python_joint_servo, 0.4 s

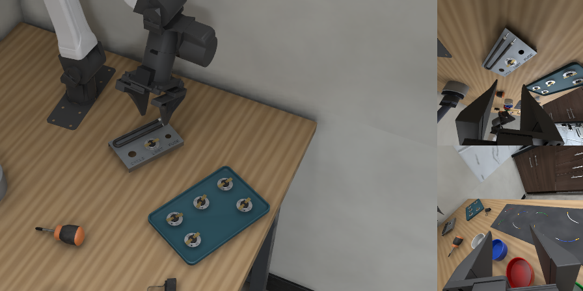R joints -58 0 145 54 22 85, 299 -353 110, 72 60 -36, 55 -80 -24, 75. L joints 6 -12 123 70 61 -93, 267 231 91, -6 -49 -87, 99 -15 1, 49. Camera 669 -586 1088, -20 61 -77, 94 35 3
right.servo_j([-1.011, -0.004, 2.538, 0.939, 0.391, 1.476])
right.gripper.move(0.075)
left.servo_j([0.110, -0.217, 2.140, 1.228, 1.056, -1.618])
left.gripper.move(0.049)

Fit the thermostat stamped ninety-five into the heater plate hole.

left.servo_j([0.107, -0.216, 2.135, 1.243, 1.045, -1.630])
